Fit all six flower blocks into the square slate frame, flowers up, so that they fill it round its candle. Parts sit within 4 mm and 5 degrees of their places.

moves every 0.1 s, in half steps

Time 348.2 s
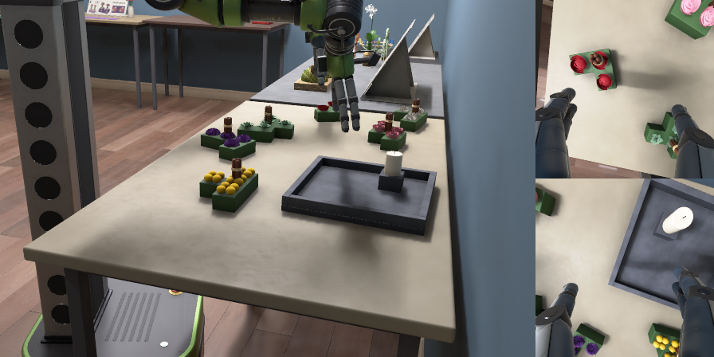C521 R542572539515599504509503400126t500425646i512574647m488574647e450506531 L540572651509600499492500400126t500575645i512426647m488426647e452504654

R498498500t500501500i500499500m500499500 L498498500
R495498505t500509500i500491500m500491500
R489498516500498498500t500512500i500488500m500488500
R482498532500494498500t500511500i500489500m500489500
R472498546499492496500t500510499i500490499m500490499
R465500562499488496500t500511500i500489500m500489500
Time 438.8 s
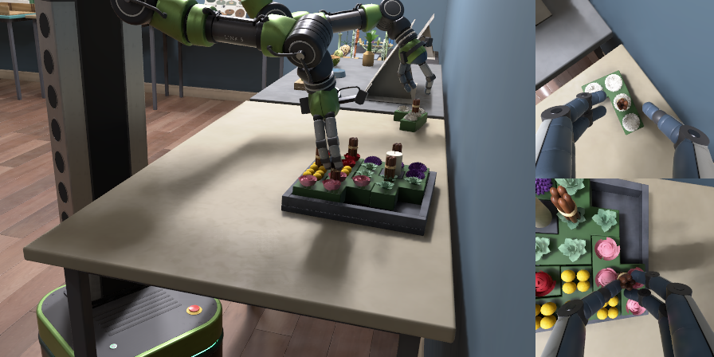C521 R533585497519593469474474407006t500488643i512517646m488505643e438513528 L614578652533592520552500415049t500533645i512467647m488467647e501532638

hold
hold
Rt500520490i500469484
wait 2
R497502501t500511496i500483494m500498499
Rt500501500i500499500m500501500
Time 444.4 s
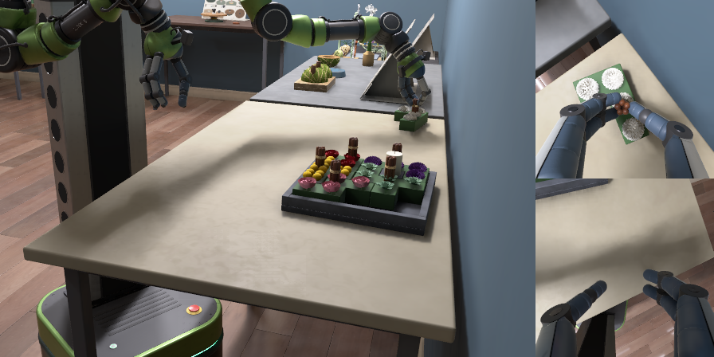C521 R450564528515594470444483419049t500466646i512533647m488532646e358544559 L613588651533592521552501415009t500513643i512487646m488486645e501532637

L498454499t500480491i500517493m500517493
L497448501t500485493i500514494m500515494
L496450500t500485494
L497466501t500482491i500517492m500518492
Lt500479490i500520491m500520491
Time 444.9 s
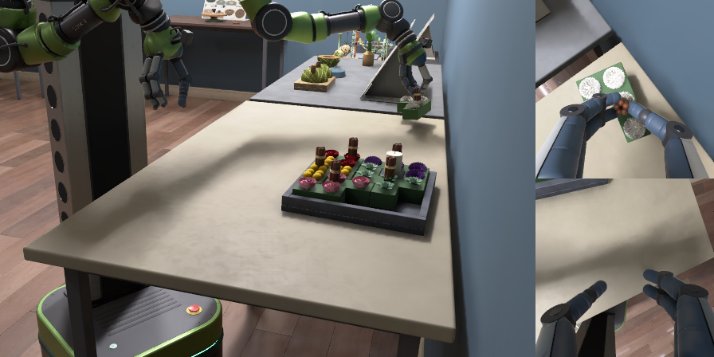C521 R450564528515594470444483419049t500466646i512533647m488532646e358544559 L613579651533592520552500415009t500512643i512487646m488486646e501532637

Lt500477487i500522489m500522489
hold
Lm500523489
L496490500t500477488
L494470494
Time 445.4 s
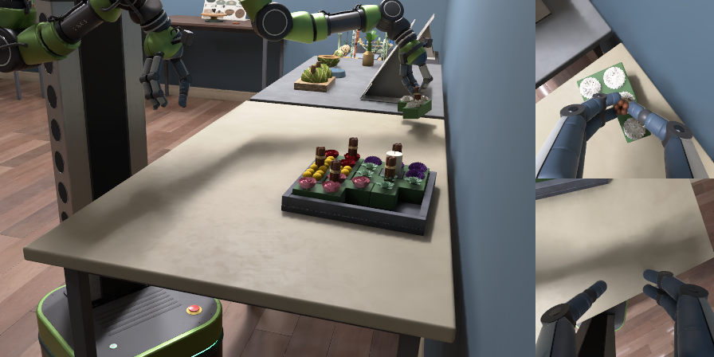C521 R450564528515594470444483419049t500466646i512533647m488532646e358544559 L614578651533592520552500415008t500512642i512487646m488486646e501532637

L492448486500502500500
L484426463500508500500
L474416440502516501500
L463422408502522501500
L453438384502528501500
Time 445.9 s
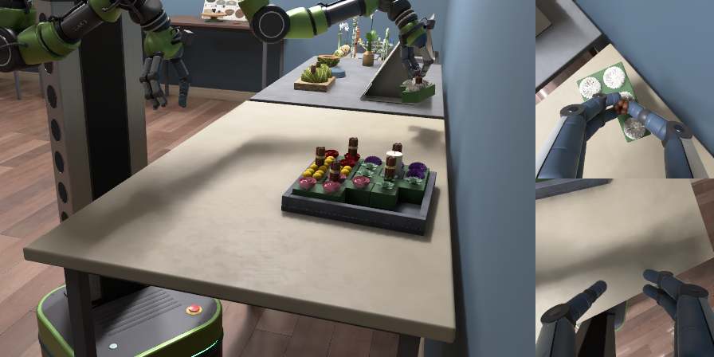C521 R450564528515594470444483419049t500466646i512533647m488532646e358544559 L609563639535592518544501410008t500512642i512487646m488486646e500533634

L447460367501532503500
L444476363502534504500
L445486361502534504500
L444494360502534501500
L445496358502534501500
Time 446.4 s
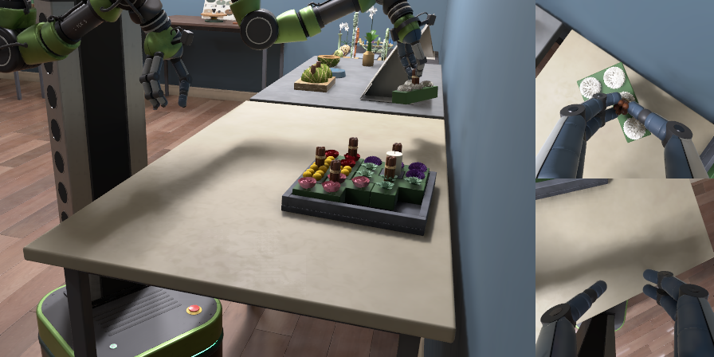C521 R450564528515594470444483419049t500466646i512533647m488532646e358544559 L598559608537592510520503402008t500511642i512487646m488486646e494536626

L443498357502534501500
L445496358502534501500t500478489i500523489
L444498360501534503500
L444496360501534503500
L444496360502534501500
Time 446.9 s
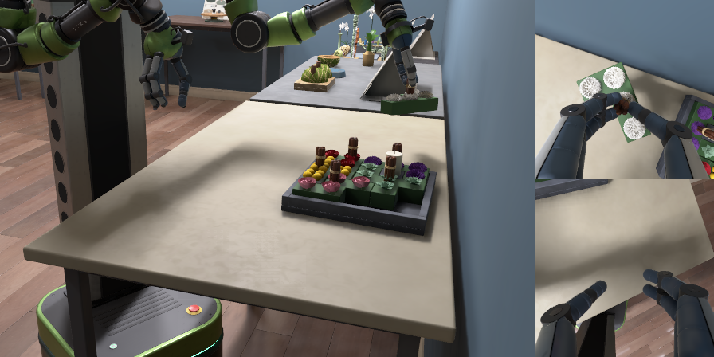C521 R450564528515594470444483419049t500466646i512533647m488532646e358544559 L587559577537593502494505400008t500512643i512487646m488486646e490537617

L444496360502534501500
L444496360502534501500
L445496361502534501500
L446496359502534501500
L446496359502534501500
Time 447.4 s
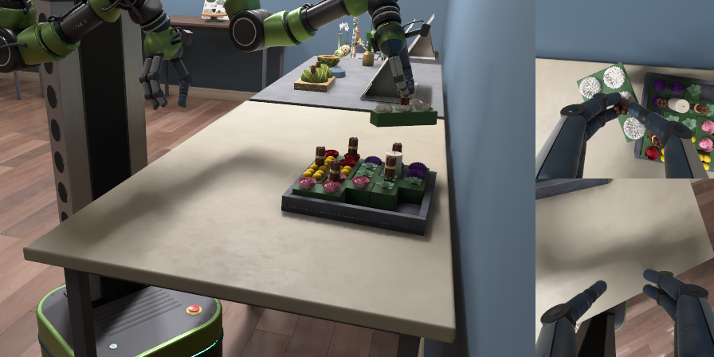C521 R450564528515594470444483419049t500466646i512533647m488532646e358544559 L576559545536593495469507405008t500512643i512487646m488486646e490535607

L444496360502534501500
L444496360502534501500
L444496360501534498500
L445496361501534498500
L445498361501534498500
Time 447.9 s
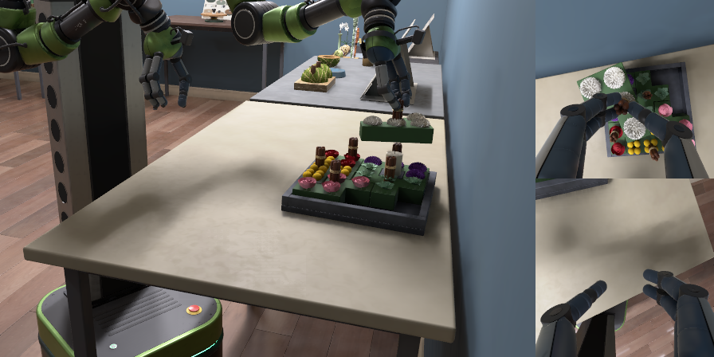C521 R450564528515594470444483419049t500466646i512533647m488532646e358544559 L565559514534593488446509416008t500512643i512487646m488486646e493530593

L445498361502534501500
L446502364502534501500
L451518376500530500500
L457536393501526498500
L468552427501518498500
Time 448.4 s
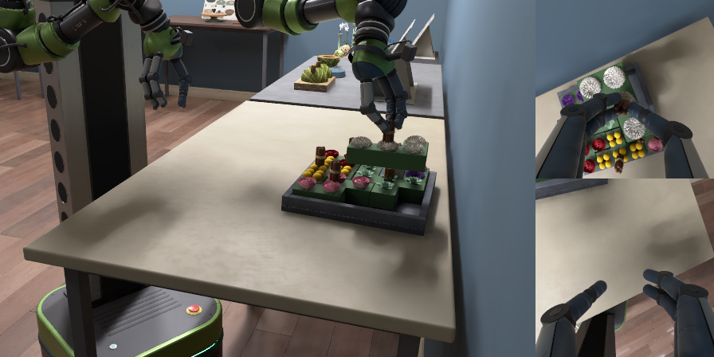C521 R450564528515594470444483419049t500466646i512533647m488532646e357544559 L554564486531594483428511431008t500512643i512487646m488486646e496518576

L480558454498512499500
L490554481
L497542494
L497528501
L498518503
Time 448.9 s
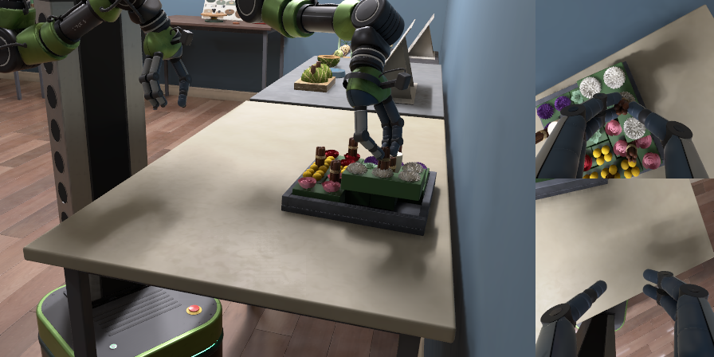C521 R450564528515594470444483419049t500466646i512533647m488532646e357544559 L553574481530593481426510434008t500512643i512487646m488486646e496515572

L498510503t500479490i500523488m500524488
L499504502
L499500502
hold
hold
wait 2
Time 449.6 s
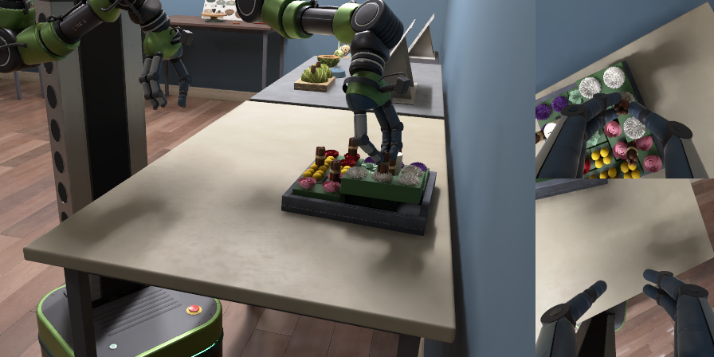C521 R450564528515594470444483419049t500466646i512533647m488532646e357544559 L553576481530593481426510434008t500512643i512487646m488486645e496515572

hold
L500498504
hold
hold
L499496502
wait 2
L500500500503500502500
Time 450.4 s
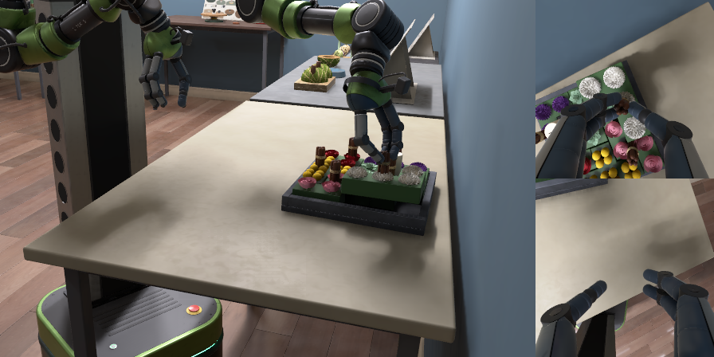C521 R450564528515594470444483419049t500466646i512533647m488532646e357544559 L553576482530593481426510434008t500512643i512487646m488486645e496515572

L501504498505498503500
L502506497
L501508498
L499510502
L498508503
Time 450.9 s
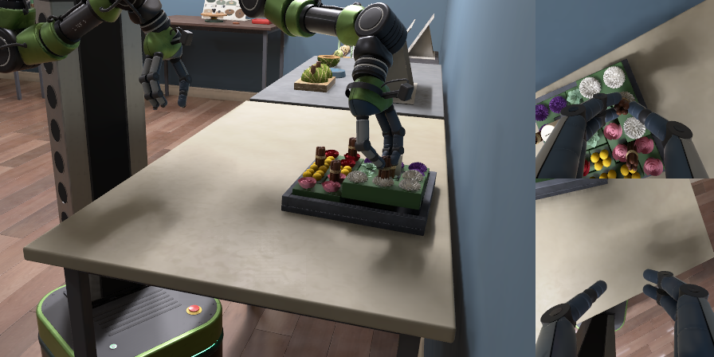C521 R450564528515594470444483419049t500466646i512533647m488532646e357544559 L554578481529594483426510433008t500512643i512487646m488486645e498512570

L498508503
L498510503
L499510502
L499510502
L499510502
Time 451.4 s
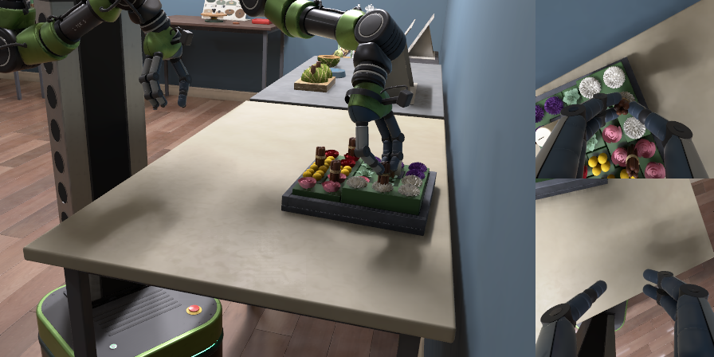C521 R450564528515594470444483419049t500466646i512533647m488532646e357544559 L554581481529594483426510433008t500512643i512487646m488486645e498511570

L496510502
L496508502
L496510502
L499510502
L499510502
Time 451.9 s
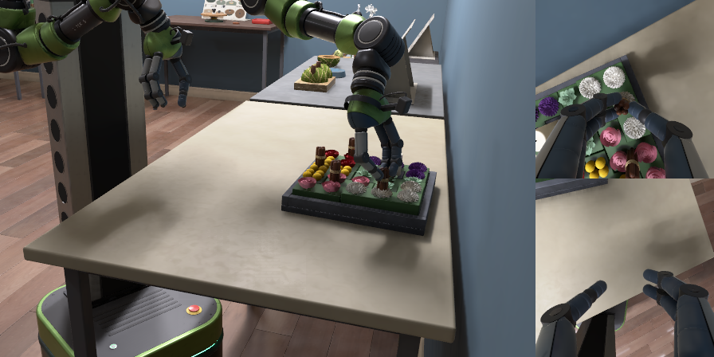C521 R450564528515594470444483419049t500466646i512533647m488532646e357544559 L554584481529594483426510433008t500512643i512487646m488486645e499510569

L498510503
L498508503
hold
L497500501
hold
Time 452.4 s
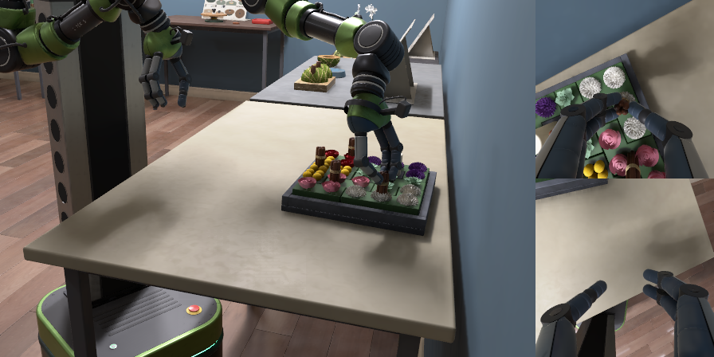C521 R449564528515594470444483419049t500466646i512533647m488532646e357544559 L554585481529594483426510433008t500512643i512487646m488486645e499510569

hold
hold
L499502502t500484493i500518491m500519491
Lt500494498i500506498m500507498
L498500503t500501500i500499500m500499500
L498494503t500502500i500498500m500498500
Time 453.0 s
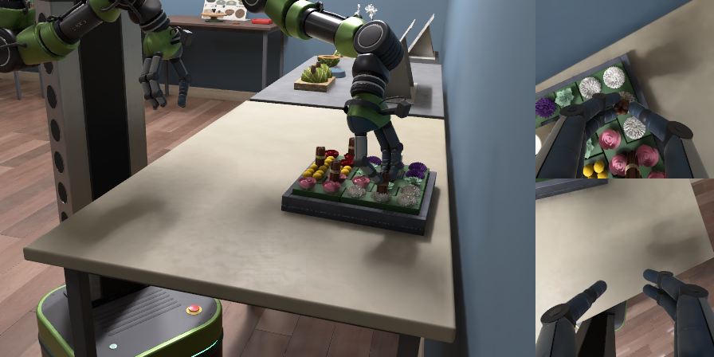C521 R449564528515594470444483419049t500466646i512533647m488532646e357544559 L553585481529594483426510433011t500514643i512485646m488485646e499509569

L499482502t500503500i500497500m500497500
L499466502t500504500i500497500m500496500
L497450501t500515501i500486500m500487500
L496438502t500523502i500479500m500476500
L495420504t500528502i500473500m500473500
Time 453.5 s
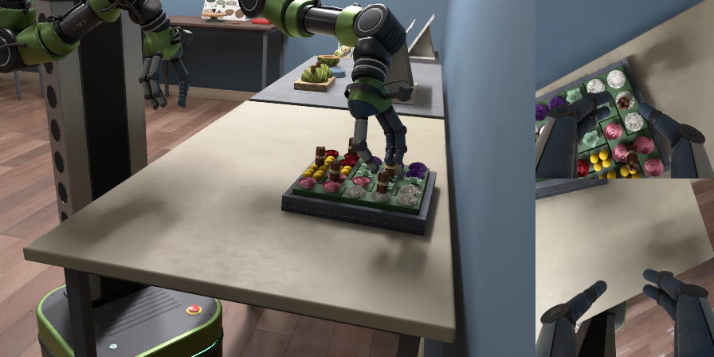C521 R449564528515594470444483419049t500466646i512533647m488532646e357544559 L553577481529594483426510433046t500532645i512470647m488468647e498512570

L489404507t500522501i500478500m500479500
L469394519
L446396531
L422420545
L405452554
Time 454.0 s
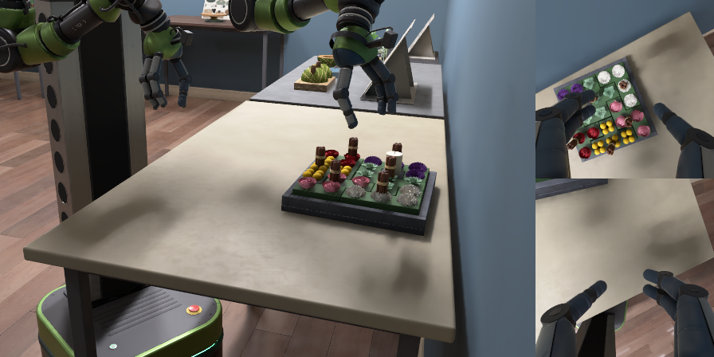C521 R450564528515594470444483419049t500466646i512533647m488532646e357544559 L544556487529594482426510433079t500549646i512452647m488452646e492520575

L405480554502500501500
L416494547
L434500536
L452502528
L471500518
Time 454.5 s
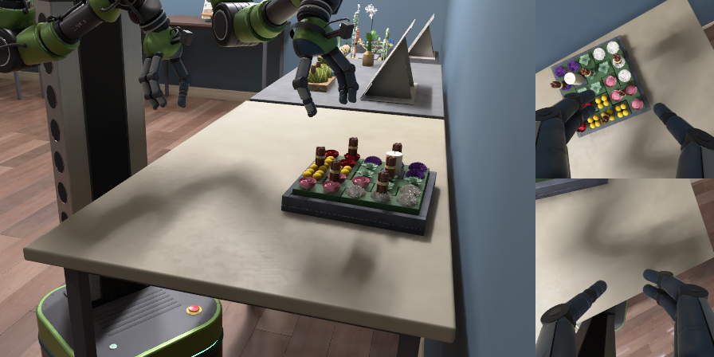C521 R449564528515594470444483419049t500466646i512533647m488532646e358544559 L528555495529594483426511433080t500549646i512452647m488452646e482530584

hold
hold
hold
hold
hold
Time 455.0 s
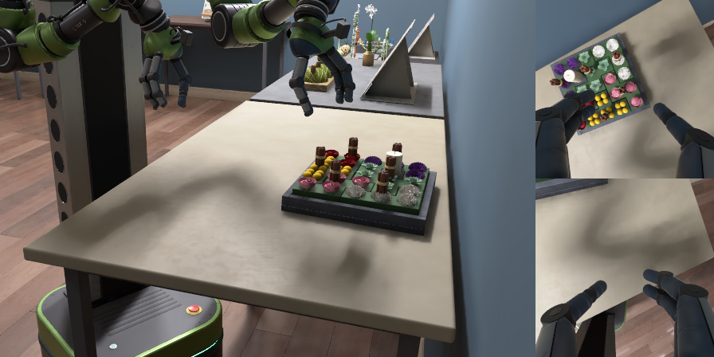C521 R450564528515594470444483419049t500466646i512533647m488532646e358544559 L527555496529594483426511433080t500549646i512452647m488452646e481531585

hold
hold
hold
hold
hold
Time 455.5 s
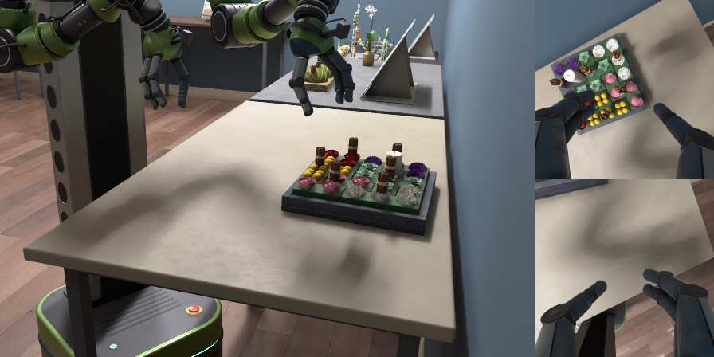C521 R449564528515594470444483419049t500466646i512533647m488532646e358544559 L527555496529594483426511433080t500549646i512452647m488452646e481531585

done
